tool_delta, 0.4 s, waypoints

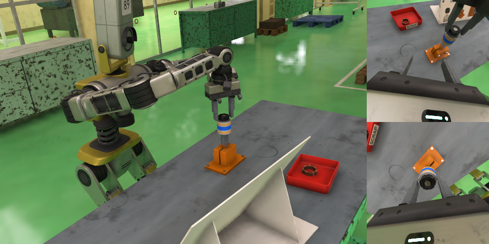R 99 468 1087, 0 100 0, -95 0 -31, 47. L 139 461 1235, 19 66 -73, -97 0 -25, 72. Base. Camera 663, -4 40 91, 100 9 0

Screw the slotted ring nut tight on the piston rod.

R500500500500500408500 L500500499500500500500 B500500500
